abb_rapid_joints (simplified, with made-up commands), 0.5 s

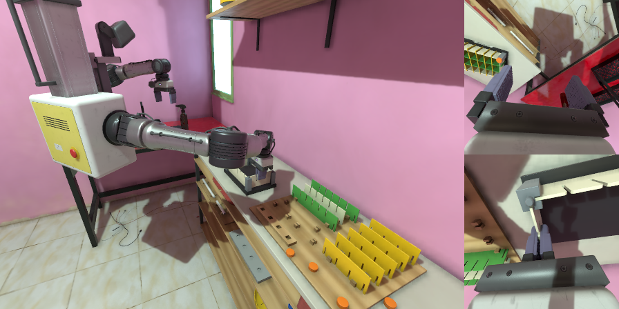R joints 64 96 -78 104 90 -75 44, 352 -593 71, 1 1 -100, 58 81 1, 2. L joints 113 19 -87 99 113 -97 82, 449 12 336, 0 0 -100, 0 100 0, 94. Torso joints 218. Base. Camera -442 -883 557, 80 44 -41, 48 -88 -1
T_ROB_R: MoveAbsJ [63.9,96.0,-78.3,104.1,89.6,-75.2,44.0], v10, fine, tool0;
T_ROB_R: g_MoveTo 2.2;
T_ROB_L: MoveAbsJ [112.5,19.0,-86.5,99.0,112.9,-97.0,82.1], v10, fine, tool0;
T_ROB_L: g_MoveTo 94.0;
Set_torso [218.1];
Set_base [0.0,0.0,0.0];

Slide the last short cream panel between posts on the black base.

T_ROB_R: MoveAbsJ [63.3,95.7,-78.8,103.8,89.3,-74.1,44.0], v20, fine, tool0;
T_ROB_R: g_MoveTo 14.2;
